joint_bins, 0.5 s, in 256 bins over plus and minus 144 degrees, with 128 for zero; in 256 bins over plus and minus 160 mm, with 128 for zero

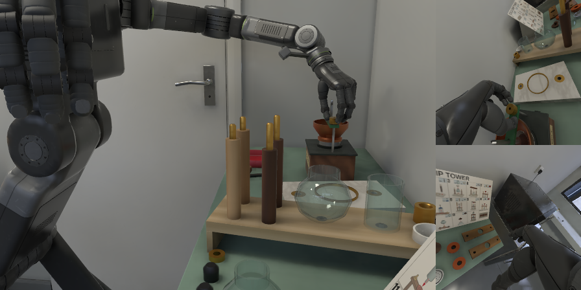R joints 115 102 -95 132 -119 104 -100, 288 -500 348, 0 0 -100, 50 -87 0, 96, tips 15 -12 123, 21 106 124, 4 106 125, -13 107 122, -28 104 102. L joints 83 45 -96 72 110 -43 -38, 587 220 187, 6 -1 -100, -58 81 -4, 31, tips 15 -24 124, 24 -70 125, 6 -70 125, -10 -40 66, -21 -39 60. Torso joints 372. Base. Camera 440 -759 377, -15 95 -26, 99 15 -3

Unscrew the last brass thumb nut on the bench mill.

128 128 128 128 128 128 128 255 128 128 128 128 128 128 128 128 128 128 128 128 128 128 128 124 120 139 110 133 107 99 56 128 124 128 128 132 128 128 132 128 128 128 128 128 128 128 128 128 128 128
